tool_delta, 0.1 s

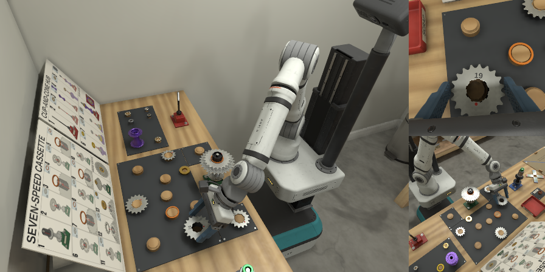R -3 716 421, -57 80 -16, -27 0 96, 78. Camera 762, 2 66 75, 100 -3 0

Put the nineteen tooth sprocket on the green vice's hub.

R513520460503500496491
